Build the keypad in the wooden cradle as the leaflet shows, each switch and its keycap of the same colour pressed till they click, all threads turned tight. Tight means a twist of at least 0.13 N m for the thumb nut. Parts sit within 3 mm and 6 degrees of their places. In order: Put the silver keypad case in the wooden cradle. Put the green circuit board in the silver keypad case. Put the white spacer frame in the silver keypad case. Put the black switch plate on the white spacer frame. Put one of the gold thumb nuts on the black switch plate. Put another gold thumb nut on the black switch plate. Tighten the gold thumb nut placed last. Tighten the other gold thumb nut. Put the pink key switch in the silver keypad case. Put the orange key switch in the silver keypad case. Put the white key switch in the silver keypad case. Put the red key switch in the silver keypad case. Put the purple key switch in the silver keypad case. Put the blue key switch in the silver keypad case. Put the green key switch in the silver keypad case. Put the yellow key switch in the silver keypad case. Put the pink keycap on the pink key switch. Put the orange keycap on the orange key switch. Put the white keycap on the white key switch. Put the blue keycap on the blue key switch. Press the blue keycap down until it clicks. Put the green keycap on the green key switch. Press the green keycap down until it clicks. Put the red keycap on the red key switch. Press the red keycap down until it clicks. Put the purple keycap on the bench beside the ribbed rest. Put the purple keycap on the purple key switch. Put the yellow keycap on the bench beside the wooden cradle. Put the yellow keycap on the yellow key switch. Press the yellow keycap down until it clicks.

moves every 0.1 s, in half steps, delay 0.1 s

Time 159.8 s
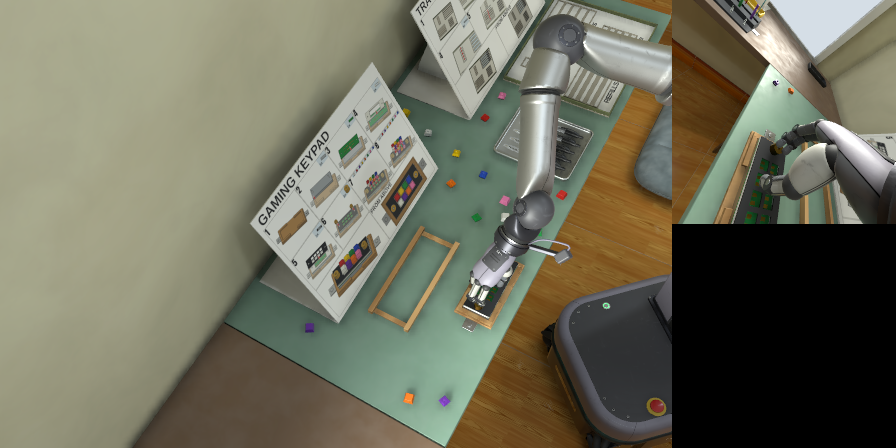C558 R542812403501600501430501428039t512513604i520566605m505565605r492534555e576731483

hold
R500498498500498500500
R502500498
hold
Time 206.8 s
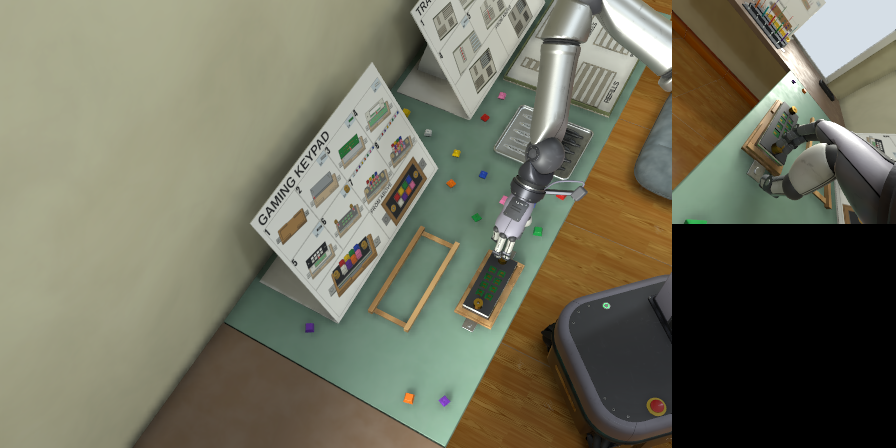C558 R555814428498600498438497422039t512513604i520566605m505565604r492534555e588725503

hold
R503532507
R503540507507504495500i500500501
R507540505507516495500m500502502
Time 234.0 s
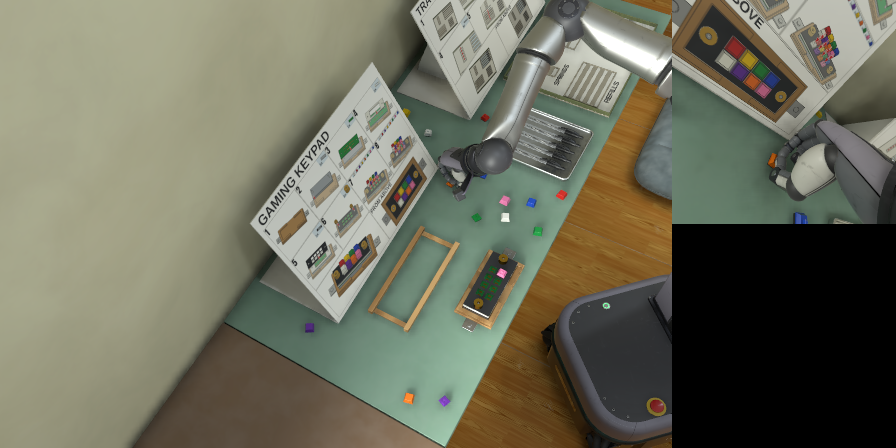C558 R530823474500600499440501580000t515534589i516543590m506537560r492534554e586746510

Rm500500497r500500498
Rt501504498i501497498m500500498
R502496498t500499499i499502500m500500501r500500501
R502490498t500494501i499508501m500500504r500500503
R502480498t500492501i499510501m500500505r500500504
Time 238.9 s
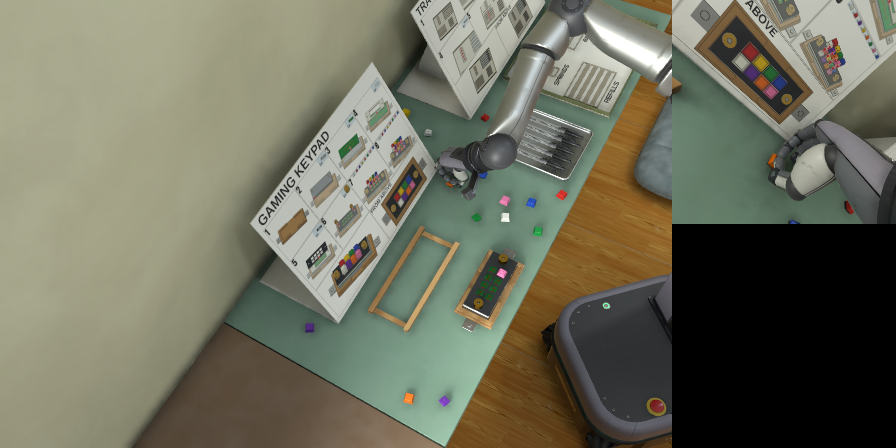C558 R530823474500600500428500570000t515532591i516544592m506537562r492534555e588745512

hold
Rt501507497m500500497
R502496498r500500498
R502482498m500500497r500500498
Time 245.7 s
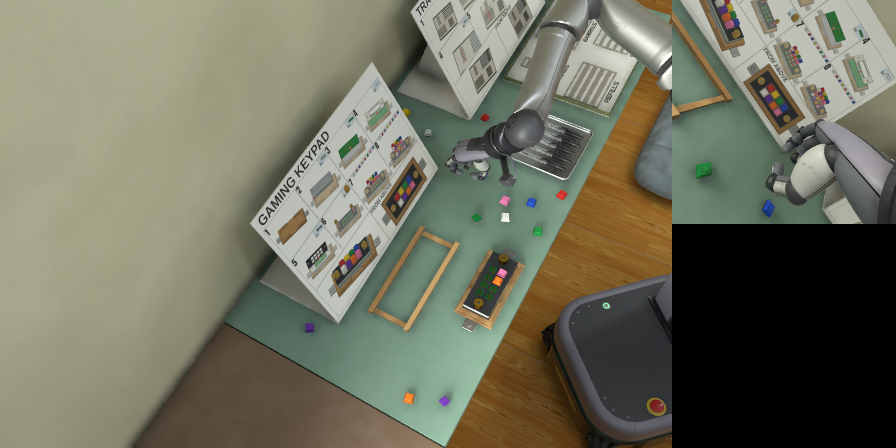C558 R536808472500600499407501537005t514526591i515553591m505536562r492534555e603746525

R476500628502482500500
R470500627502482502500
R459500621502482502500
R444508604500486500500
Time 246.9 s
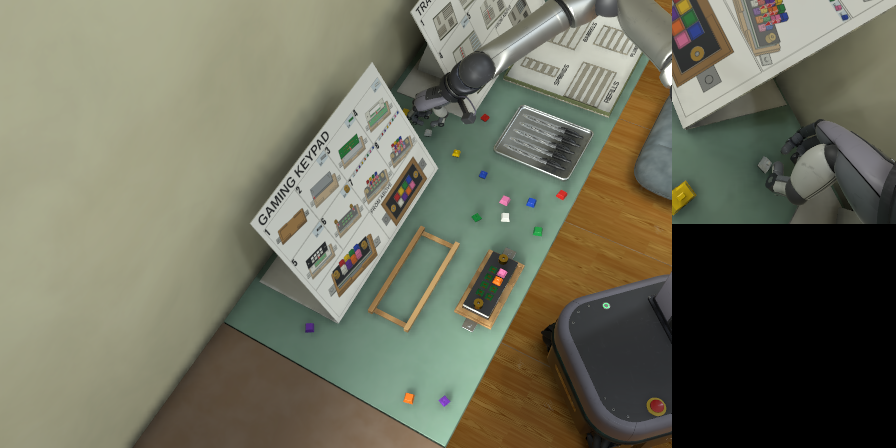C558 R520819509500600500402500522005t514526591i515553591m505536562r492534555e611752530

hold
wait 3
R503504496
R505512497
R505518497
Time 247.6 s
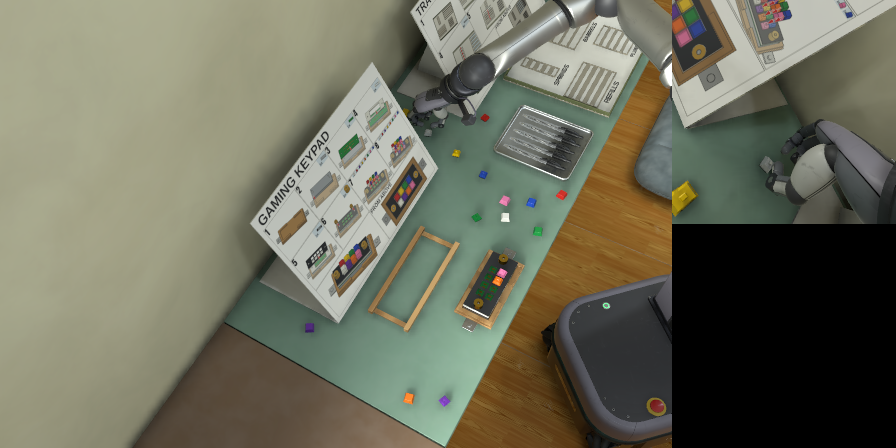C558 R520820509500600500402500522005t514526591i515553591m505536562r492534555e610752530

R503518496
R500514498
R500508498
hold
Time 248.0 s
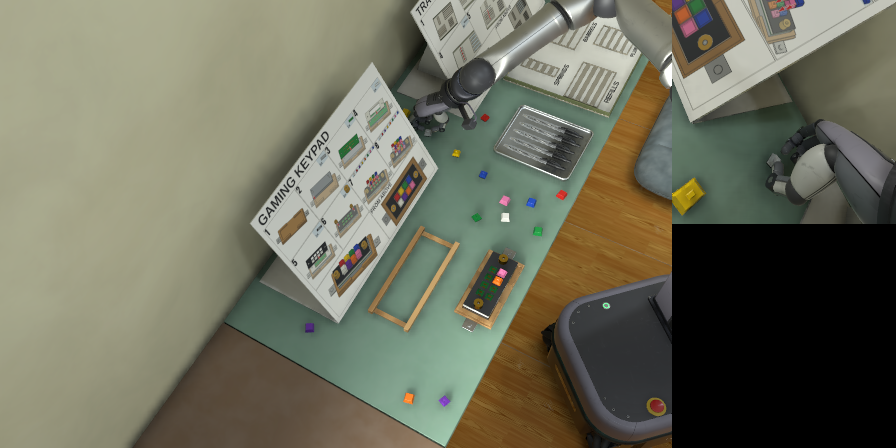C558 R521823509500600500402500522005t514526591i515553591m505536562r492534555e610752529

hold
hold
Rt500505500i500495500
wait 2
Rt501503500i501495500
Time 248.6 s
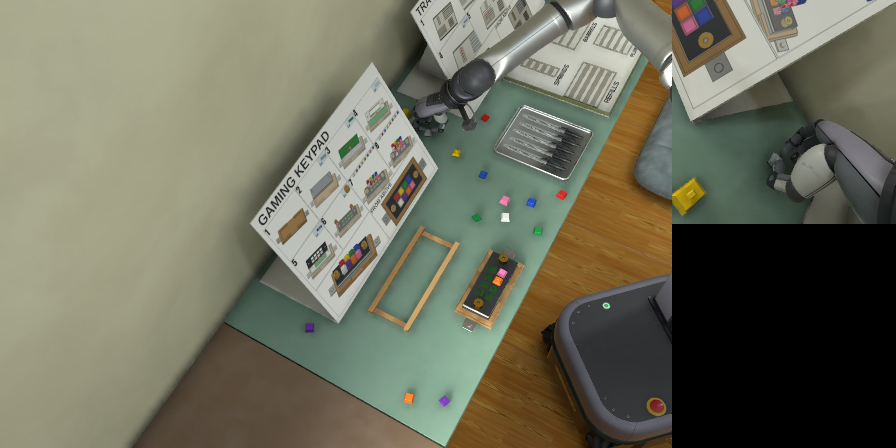C558 R521823509500600500402500522000t514530591i515549592m505536562r492534555e610752529

Rt500502500i500495500
Rt500503500i500495500
Rt500504500i500496500
Rt500500499i500499499
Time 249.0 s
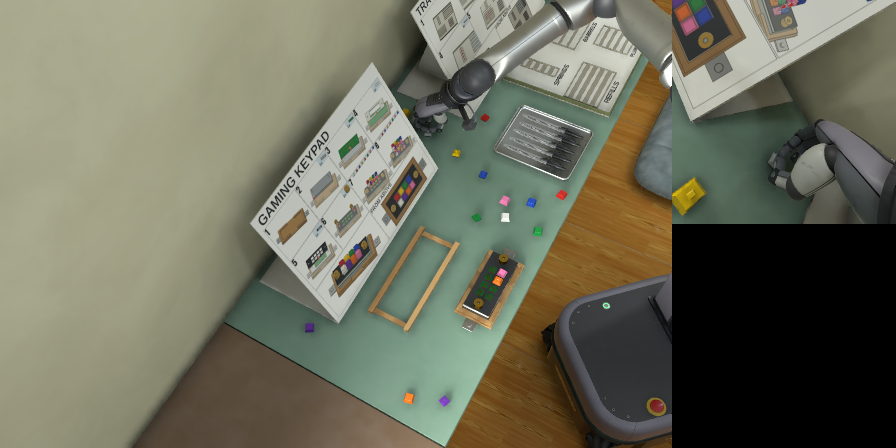C558 R521823509500600500402500522000t514532591i516545592m505536562r492534555e610752529

Rt501502497i501497497
Rt501505496i501494496m500500497r500500497
hold
Rt501506497
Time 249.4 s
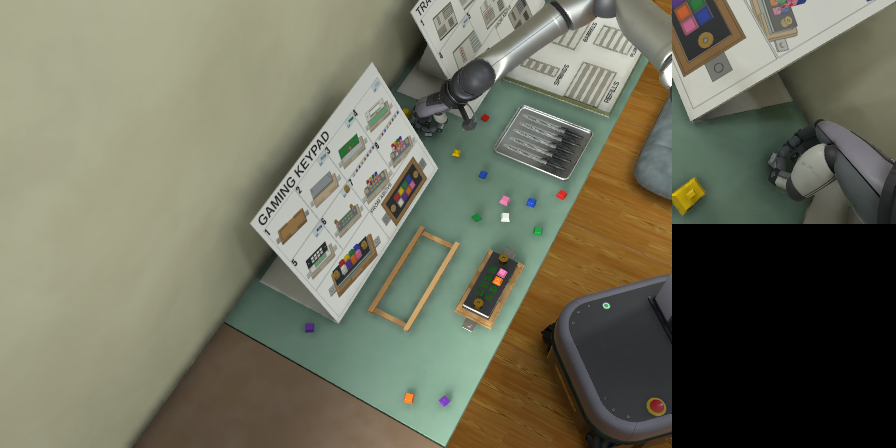C558 R521823509500600500402500522000t514532590i516545591m505536561r492534554e610752529

Rm500500497r500500498
Rr500500498
Rm500500497r500500498
hold
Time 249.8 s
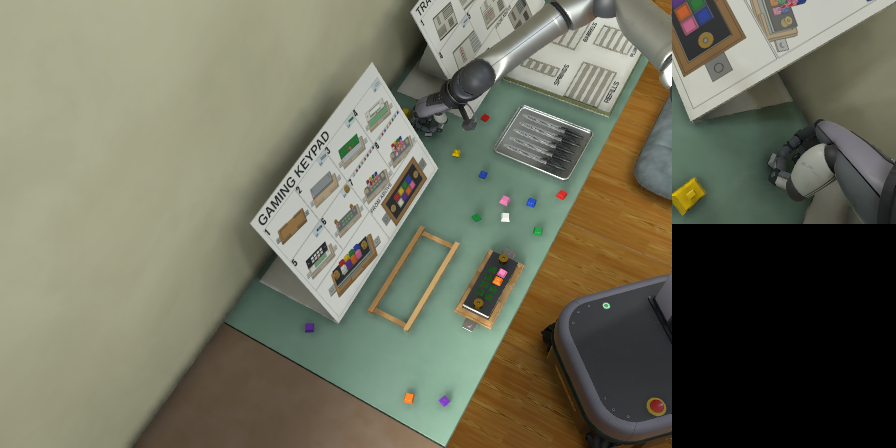C558 R521823509500600500402500522000t514532590i516544592m505536557r492534550e610752529

R500490498m500500498r500500498
R500472498
R504450487500502500500m500500498r500501498
R510428467500504500500
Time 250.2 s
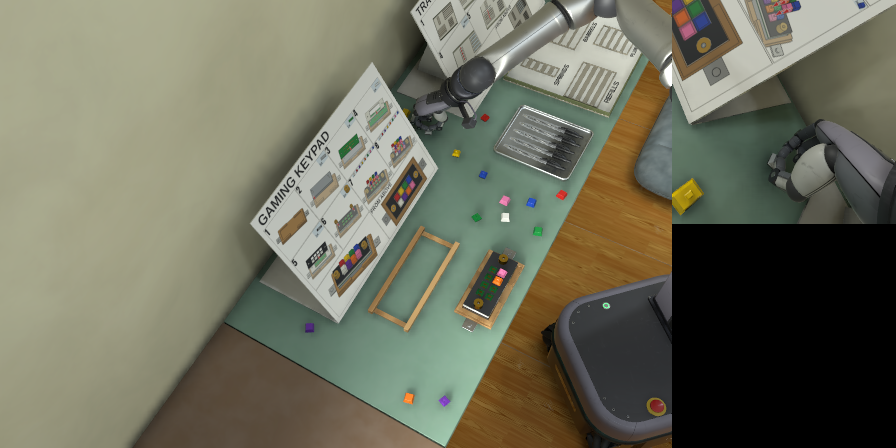C558 R521819509500600500403500522000t514532590i516544592m505537554r492534548e611752530

R519426438500506500500
R528444409500508500500m500501499r500501499
R533468388500510500500
R535486378500510500500e457476476
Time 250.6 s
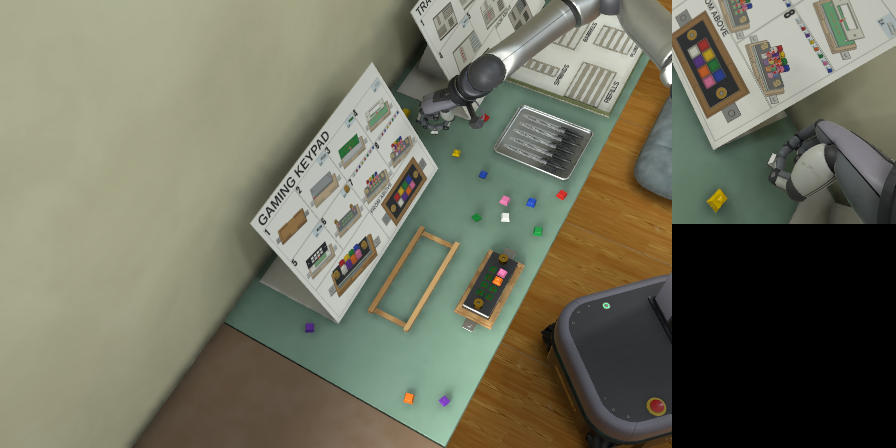C558 R524809497500600500403500526000t514532590i516544592m505537553r492536547e611751530

R536494374500510500500e445472466
R538498375500510498500e438470459
R538500373500510498500
R538500375500510500500
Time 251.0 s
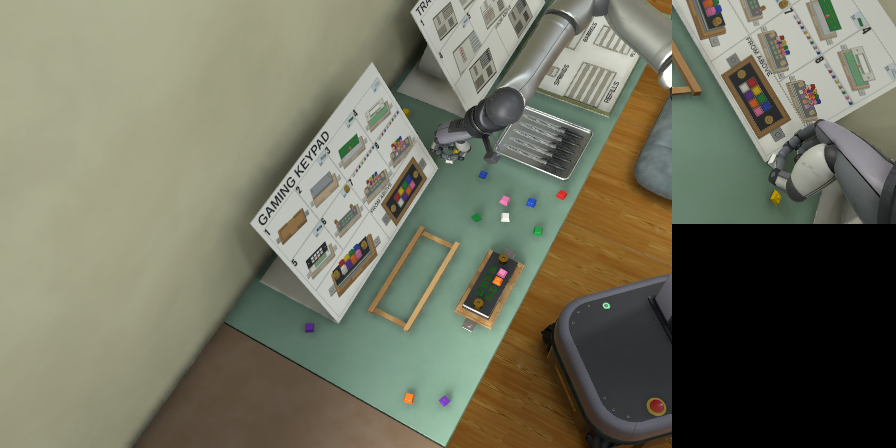C558 R531808473500600500406500533000t514532590i516544592m505537553r492536547e599744523

R538500375500510500500
R538498375500510500500
R538498375500512500500
R538498373500512500500e430482397
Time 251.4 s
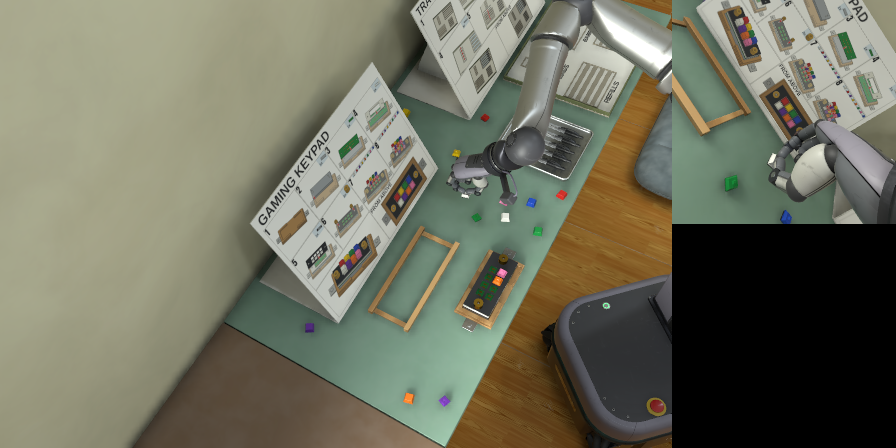C558 R537808451500600500408500539000t514532590i516544592m505537553r492536547e586738508

R538498375498510500500
R538500375498510500500
R538500375498510500500
R538500373500510500500
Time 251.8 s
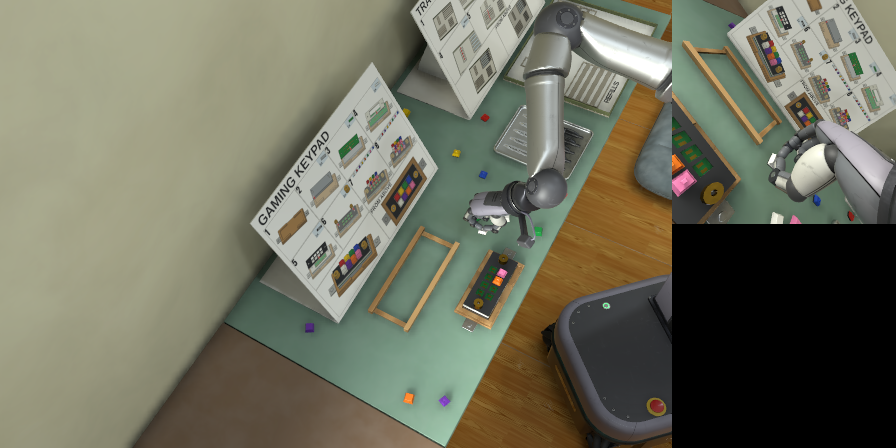C558 R543808432500600500410500544000t514532590i516544592m505537553r492536547e578736493

R538498373500510500500e471510371
R538498375500510500500
R521498388500510500500
R494498416
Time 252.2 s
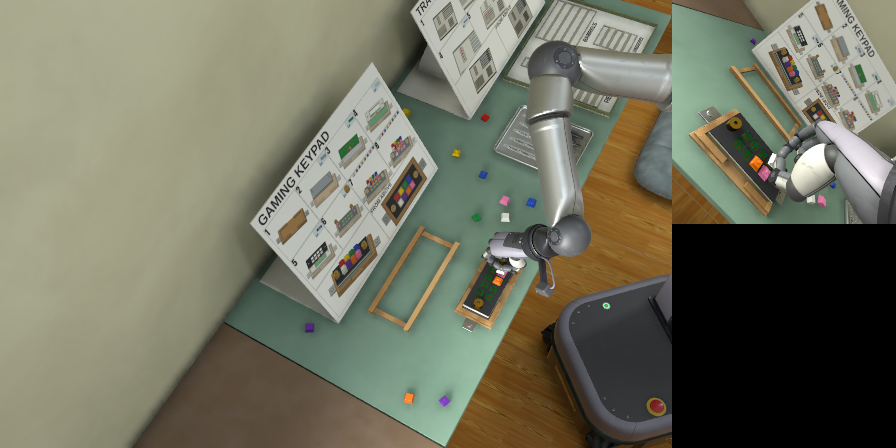C558 R549808407500600500414500551000t514532590i516544592m505537553r492536547e572738466

R472506453498504500500
R459520489
R466530508
R480532511
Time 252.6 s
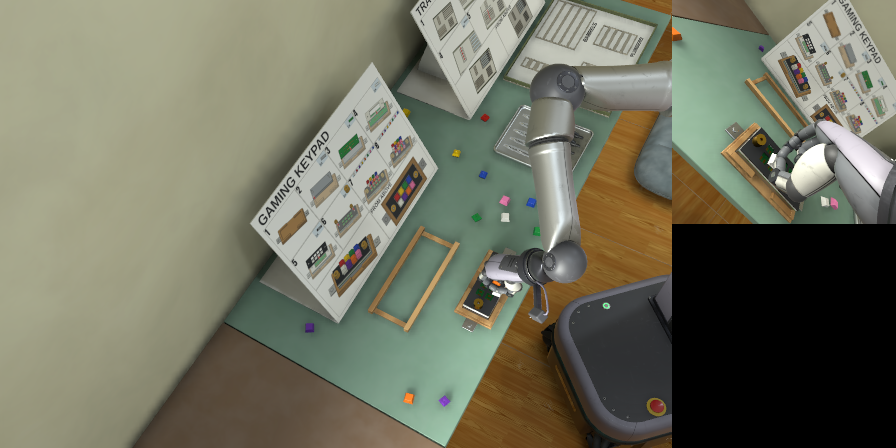C558 R544810402500600500415501553000t514532590i516544592m505537553r492536547e571740460

R493522505
hold
hold
hold
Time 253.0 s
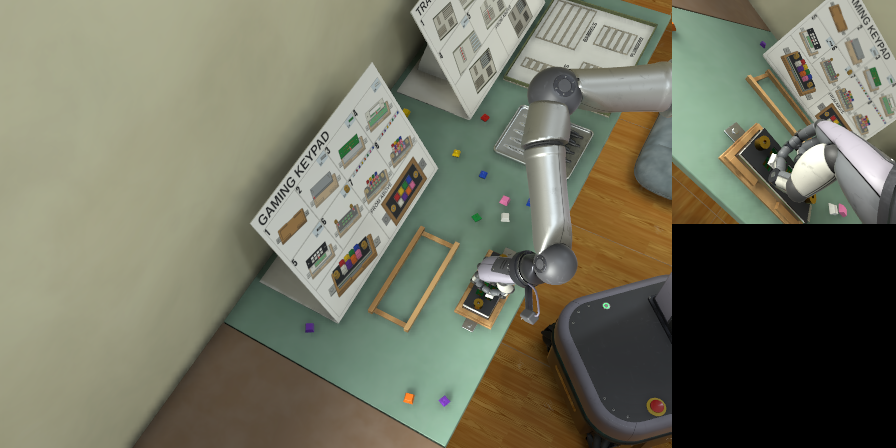C558 R542814403500600499415501552000t514532590i516544592m505537553r492536547e571742461

R502500500502500500500
hold
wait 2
R500500500500512500500
R500502500500522500500
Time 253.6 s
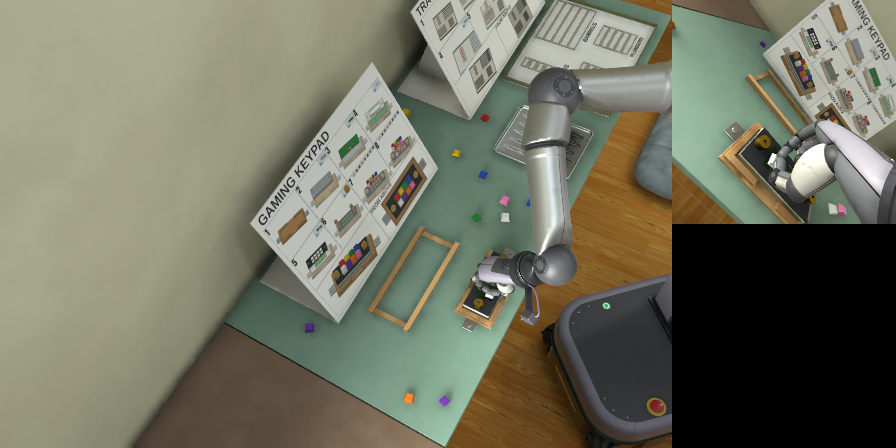C558 R542814403500600500415500553000t514532590i516544592m505537553r492536547e571742460

R502506500500520500500
R502508498
R502508498500504500500
R502506500
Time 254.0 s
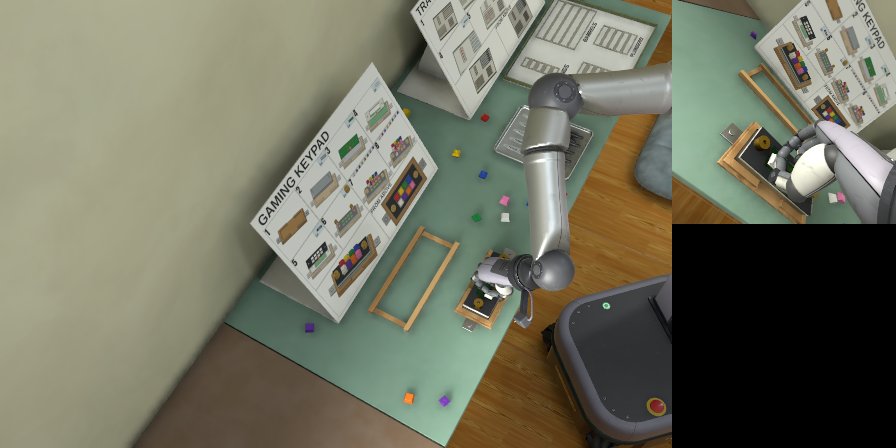C558 R542815403500600500421500561000t514532590i516544592m505537553r492536547e571743458

R500506500
hold
hold
R502500498
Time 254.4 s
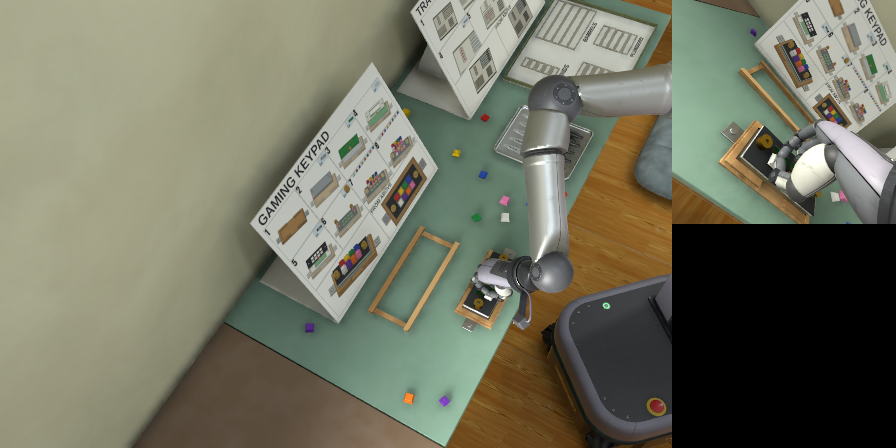C558 R542817403500600500421500562000t514532590i516544592m505537553r492536547e571744458

hold
hold
hold
R502502500
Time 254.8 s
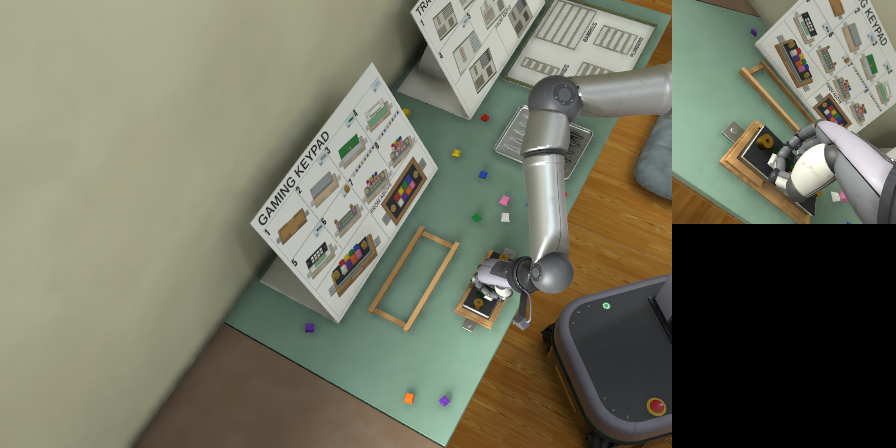C558 R542817403500600500421500561000t514532590i516544592m505537553r492536547e571744458

R502506500
R502510500
R500512498
R502514498
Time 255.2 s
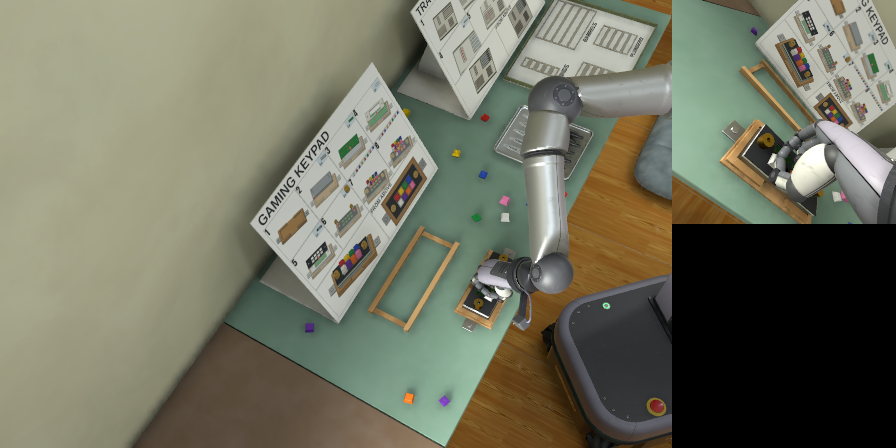C558 R542818403500600500421500561000t514532590i516545592m505537553r492536547e571745458

R500516498
hold
hold
hold
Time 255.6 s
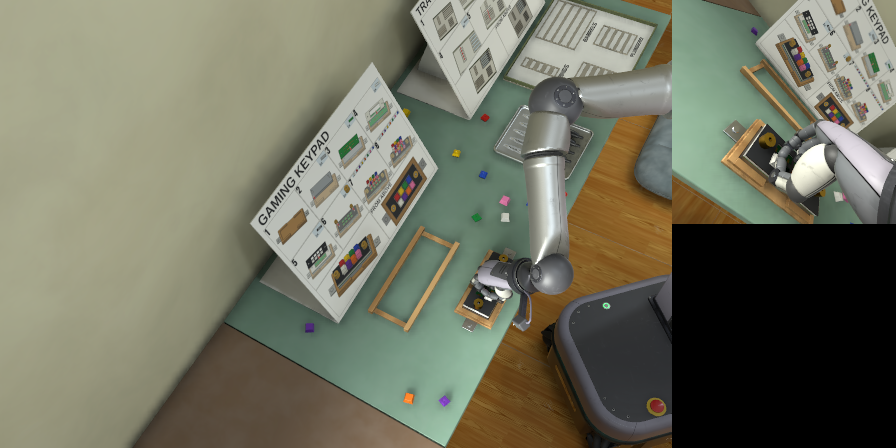C558 R542818403500600500421500562000t514532589i516545591m505537553r492536547e571745457

R502514500
hold
R502516500
hold
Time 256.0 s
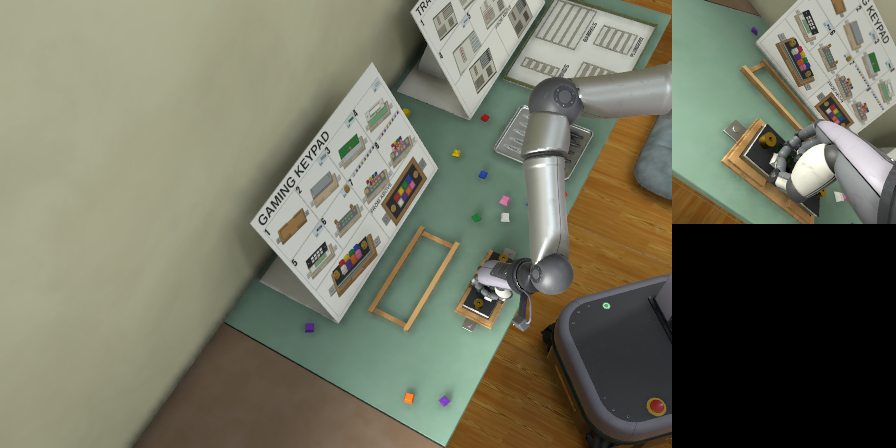C558 R542819403500600500421500561000t514532589i516545591m505537553r492536547e571745457

hold
R502510498t501503500i501497499
R502502498t500500501i500499500
R502492498t500498500i500501500
R500482498t500497500i499503500
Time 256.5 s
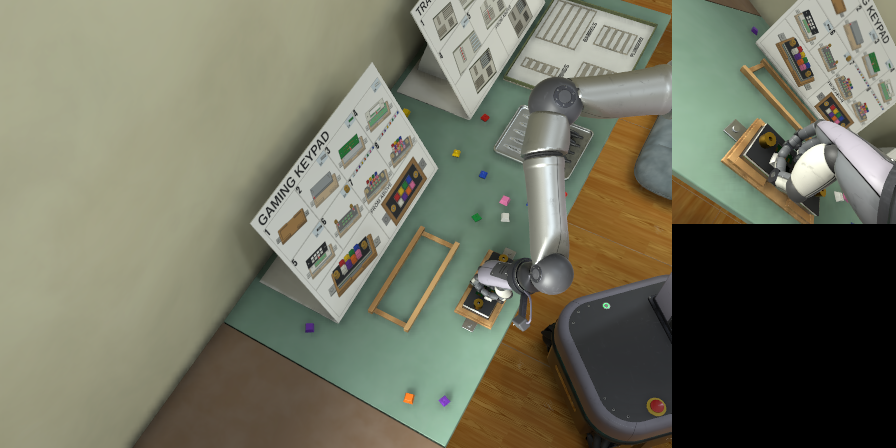C558 R542818403500600500421500561000t514532590i516545591m505537553r492536547e571745457

R500470500t500495500i499504500
R502460500i499506500m500499503r500499503
R502456500t500497501m500500505r500498505
R502454498i499503501m500500505r500498505
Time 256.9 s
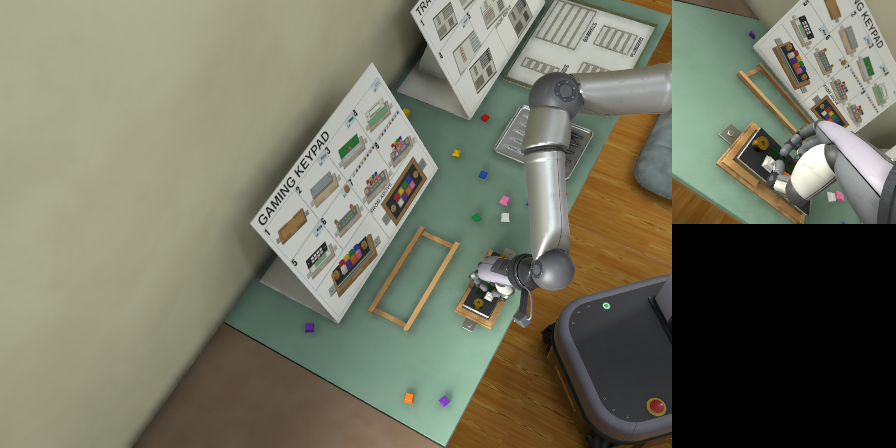C558 R542814403500600500421500561003t514527590i515550591m505537554r492535549e571743458

R502462498m500500505r500499505
R502472498m500500504e501492506
R502484500i500501500m500499503r500500503
Rm500500502
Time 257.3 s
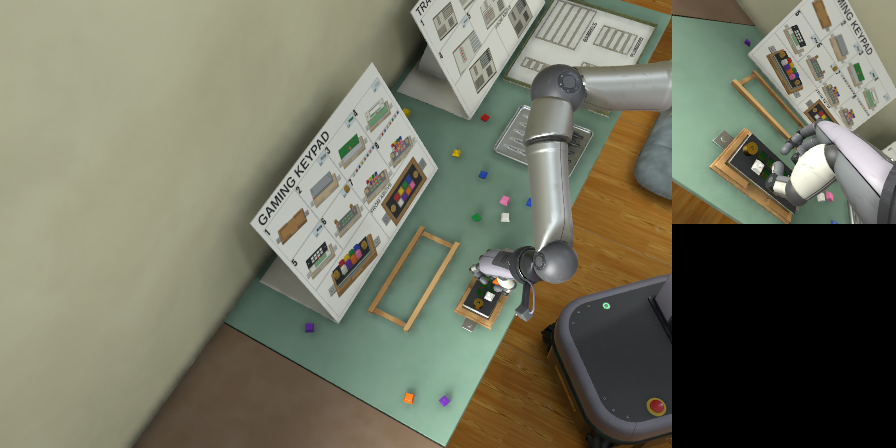C558 R542807403500600500421500561006t514526590i515552592m505537560r492534554e572739459

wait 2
Rm500500501
R498498502500500502500
R490498510501496504500
R478498523505492507500e504480513
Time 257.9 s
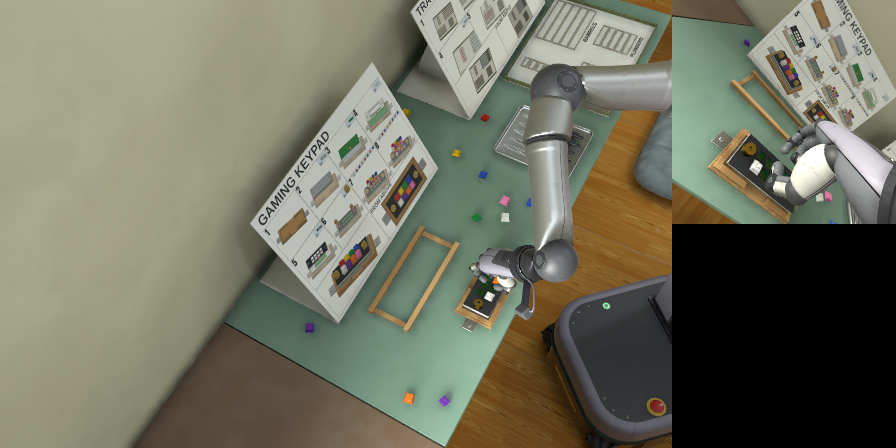C558 R542807403500600500421500561006t514526590i515553592m505536562r492534556e572739460

R465498539507488509500e507466517
R454494557508486514500e512452526
R444492578510484514500e516444537
R438488599514482515500e523436544
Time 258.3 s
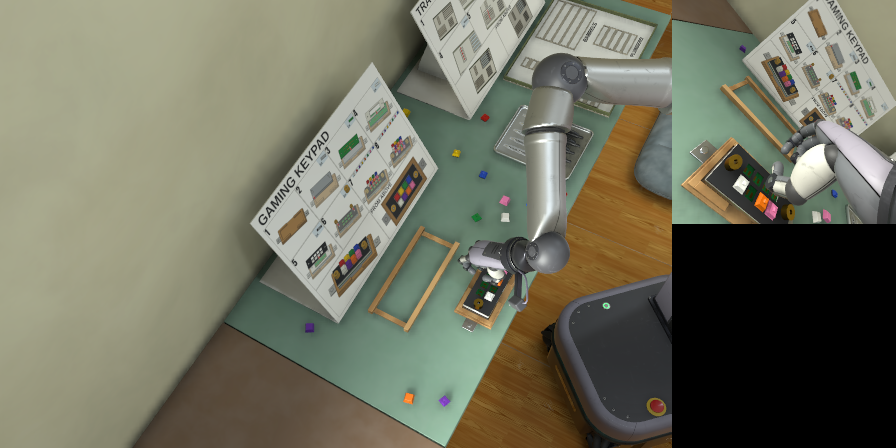C558 R535807411493600504417493555006t514526590i515553592m505536562r492534556e573732465

R437484617514480511500e530430550
R440478636515480507500e537428557
R450476652513482504500e546426565
R464474664512484500500e553430568
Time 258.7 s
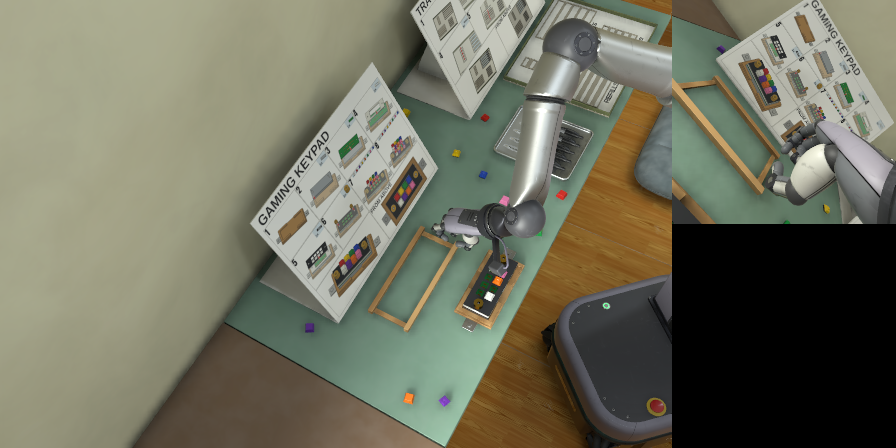C558 R523804433487598511412483544006t514526590i515553592m505536562r492534556e579719474

R483476670509486495500e559434569
R504480667506488491500e565442570
R522486658500490488500e567450570
R538494645496492487500e568460566
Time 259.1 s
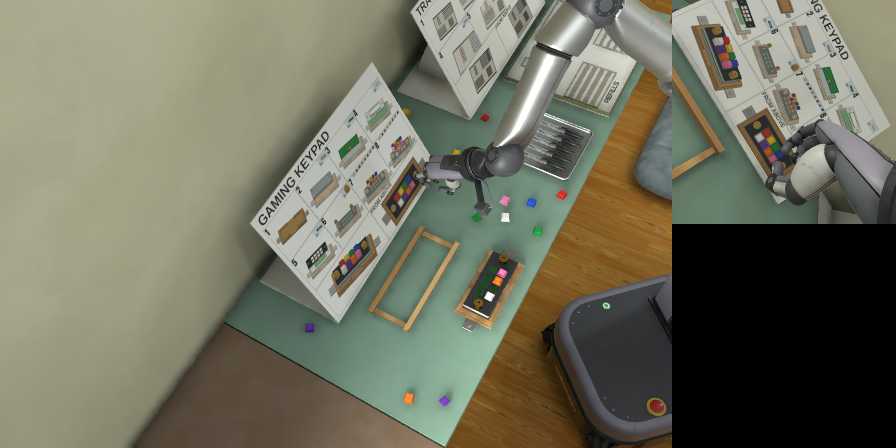C558 R521800462488598514408484535006t514526590i515553592m505536562r492534556e590709487

R550500624490492486500e566468562
R556504601488494488500e562476555
R556508579486494489500e555484546
R551510557488496490500e546490538
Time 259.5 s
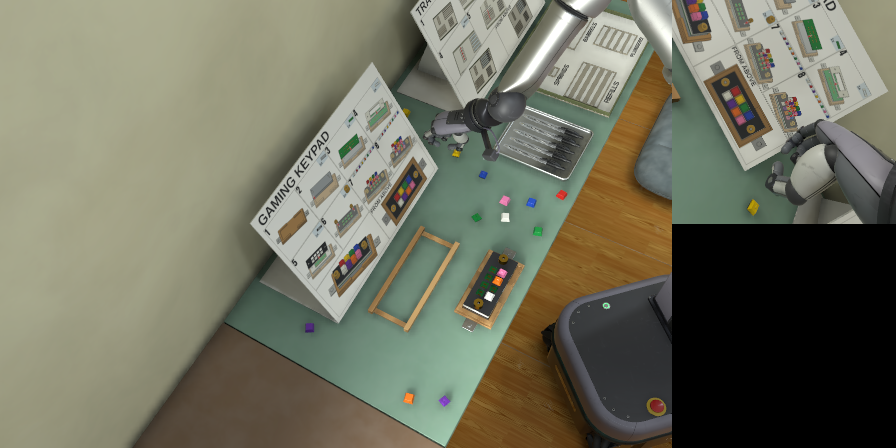C558 R528800482495599509405492531006t514526590i515553592m505536562r492534556e599705495

R544510540487496492500e536494528
R530506523491498494500e525496519
R518502511
R508500503
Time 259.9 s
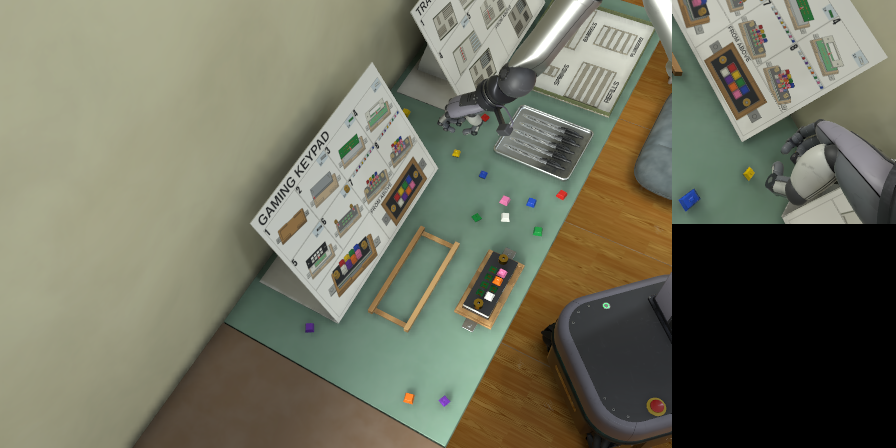C558 R536802490499600501404499529006t514526590i515553592m505536562r492534556e606703501

hold
hold
hold
Re489484468
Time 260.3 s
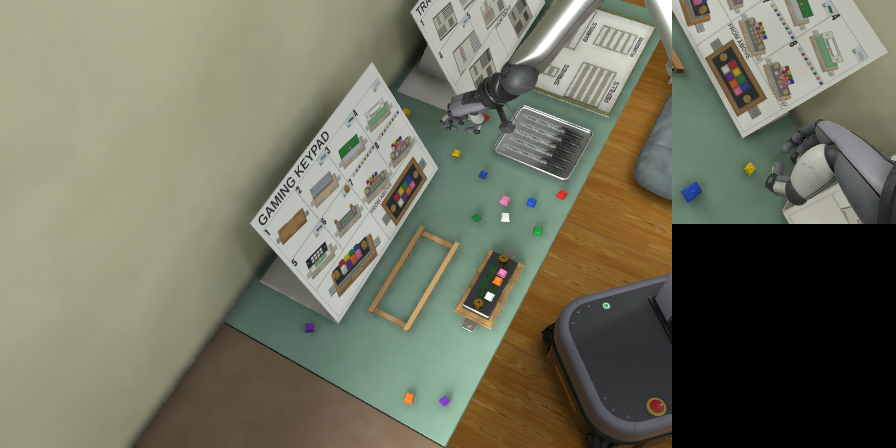C558 R537802491500600500404500529006t514526590i515553592m505536562r492534556e607703502

Re481472436
Re475470419
Re479476423
Re483484434
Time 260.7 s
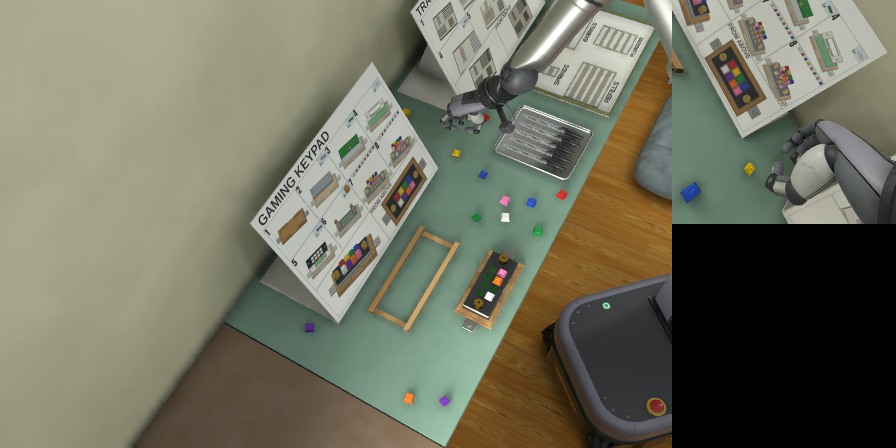C558 R537802491500600500404500529006t514526590i515553592m505536562r492534556e604699490

Re485490445
Re488494453
Re489496460
Re490498464
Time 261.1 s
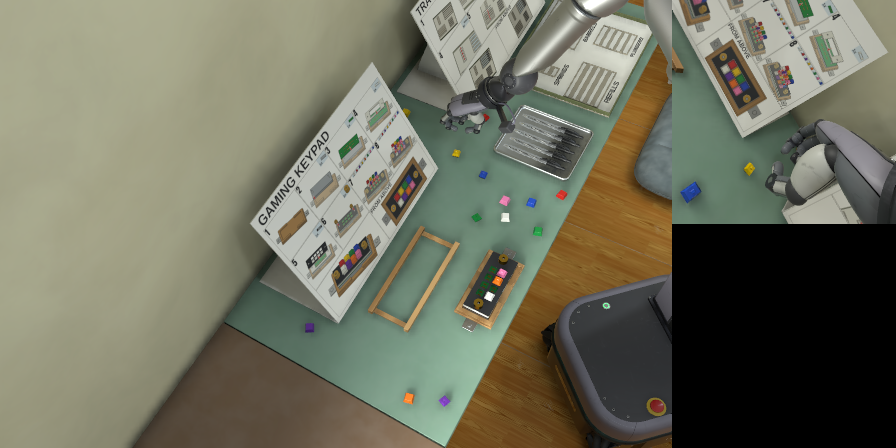C558 R537802491500600500404500529006t514526590i515553592m505536562r492534556e601697481

Re492498466
Re491500468
Re491500470
Re493502470
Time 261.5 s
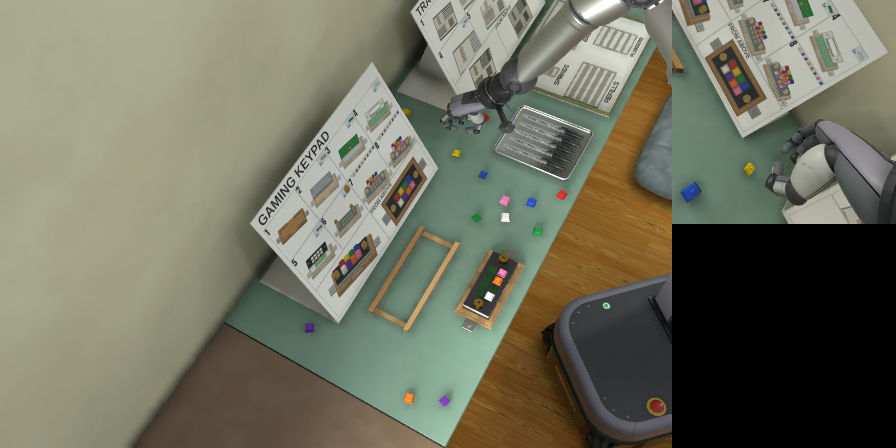C558 R537802491500600500404500529006t514526590i515553592m505536562r492534556e600697475

Re493502470
Re491502470
Re491504468
Re490506464
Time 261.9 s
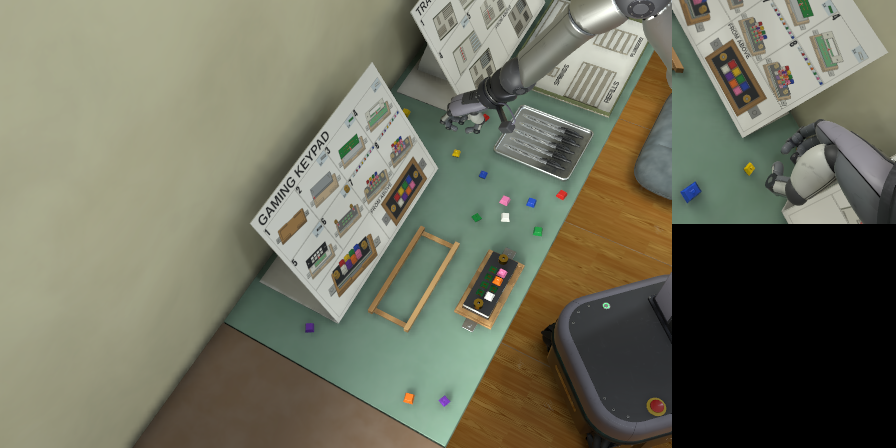C558 R537802491500600500404500529006t514526590i515553592m505536562r492534556e599697471

Re489508458
R504500501500498500500e489510458
R509502510500496500500e491506480
R517504521500490500500e496502511
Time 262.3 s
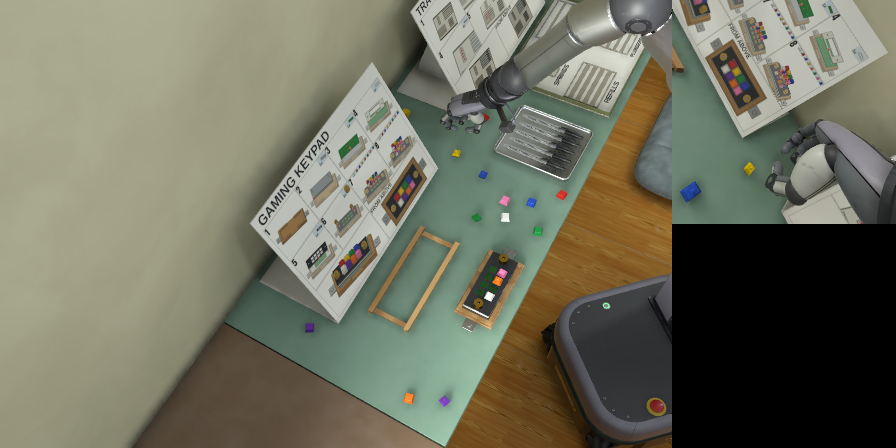C558 R537803491500600500404500528006t514526590i515553592m505536562r492534556e597698464

R521504532500480500500e504496547
R524506537500468500500e510496573
R526508539500460500500e519498592
R526508537500456500500e525500604
